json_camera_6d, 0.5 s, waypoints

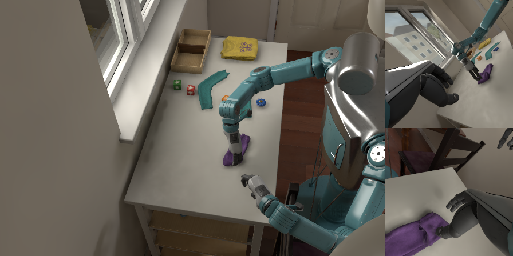R 180 109 1657, 3 48 88, 12 87 -48, 56, tips 15 11 125, 21 82 125, 4 83 125. L 202 211 1361, -18 22 96, 43 89 -13, 27, tips 15 -26 124, 21 -67 125, 4 -68 125. Base. Camera 1423, -6 -64 -77
{"right": {"position": [0.180, 0.109, 1.657], "rotation": [0.992, -0.123, 0.030, 0.123, 0.868, -0.481], "gripper": 0.056, "thumb": [0.015, 0.011, 0.125], "index": [0.021, 0.082, 0.125], "middle": [0.004, 0.083, 0.125]}, "left": {"position": [0.202, 0.211, 1.361], "rotation": [0.886, -0.388, 0.254, 0.429, 0.894, -0.129], "gripper": 0.027, "thumb": [0.015, -0.026, 0.124], "index": [0.021, -0.067, 0.125], "middle": [0.004, -0.068, 0.125]}, "base": [0.000, 0.000, 0.000]}

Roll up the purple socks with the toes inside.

{"right": {"position": [0.181, 0.119, 1.665], "rotation": [0.987, -0.151, 0.055, 0.159, 0.867, -0.472], "gripper": 0.047, "thumb": [0.015, 0.016, 0.124], "index": [0.021, 0.077, 0.125], "middle": [0.004, 0.078, 0.125]}, "left": {"position": [0.202, 0.211, 1.361], "rotation": [0.886, -0.388, 0.253, 0.428, 0.894, -0.128], "gripper": 0.027, "thumb": [0.015, -0.026, 0.124], "index": [0.021, -0.067, 0.125], "middle": [0.004, -0.067, 0.125]}, "base": [0.000, 0.000, 0.000]}
